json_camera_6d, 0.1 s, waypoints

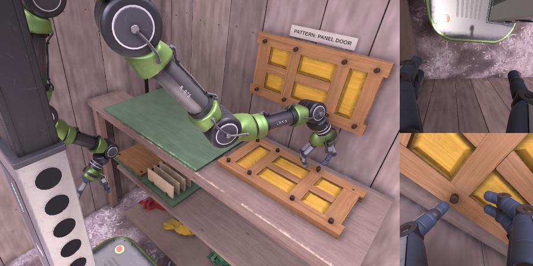R 437 111 1069, -2 83 56, -100 0 -3, 53, tips 0 -36 145, 12 34 146, -12 34 147. L -489 281 1281, -17 89 43, -67 22 -71, 126, tips 0 75 145, 12 -74 147, -12 -74 147. Base. Camera 1574, 5 -84 -54
{"right": {"position": [0.437, 0.111, 1.069], "rotation": [0.025, 0.565, -0.825, -1.000, -0.001, -0.031], "gripper": 0.053, "thumb": [0.000, -0.036, 0.145], "index": [0.012, 0.034, 0.146], "middle": [-0.012, 0.034, 0.147]}, "left": {"position": [-0.489, 0.281, 1.281], "rotation": [0.726, 0.405, -0.555, -0.666, 0.216, -0.714], "gripper": 0.126, "thumb": [0.000, 0.075, 0.145], "index": [0.012, -0.074, 0.147], "middle": [-0.012, -0.074, 0.147]}, "base": [0.000, 0.000, 0.000]}

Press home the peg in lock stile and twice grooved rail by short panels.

{"right": {"position": [0.421, 0.109, 1.070], "rotation": [0.026, 0.547, -0.837, -0.999, -0.012, -0.039], "gripper": 0.057, "thumb": [0.000, -0.039, 0.145], "index": [0.012, 0.037, 0.146], "middle": [-0.012, 0.037, 0.147]}, "left": {"position": [-0.489, 0.281, 1.281], "rotation": [0.727, 0.398, -0.559, -0.667, 0.219, -0.712], "gripper": 0.126, "thumb": [0.000, 0.075, 0.145], "index": [0.012, -0.074, 0.147], "middle": [-0.012, -0.074, 0.147]}, "base": [0.000, 0.001, 0.000]}
